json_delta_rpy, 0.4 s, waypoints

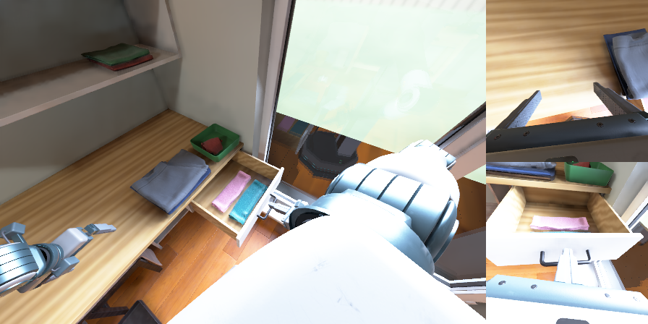R 298 -368 759, 80 9 -59, 12 -99 0, 0. L 507 258 926, 42 -1 -91, 25 -96 13, 128. Base. Head -38 50. Camera 113 -47 1493, 51 -40 -77, -61 -79 0

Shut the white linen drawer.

{"right": {"position": {"x": 0.4, "y": 0.9, "z": -3.7}, "rotation": {"roll": 0.0, "pitch": -0.2, "yaw": -0.1}}, "left": {"position": {"x": -0.8, "y": 7.2, "z": -0.2}, "rotation": {"roll": 0.1, "pitch": -0.1, "yaw": 0.0}}, "base": {"forward": -0.1, "left": -0.2, "turn_left": 0.0}}
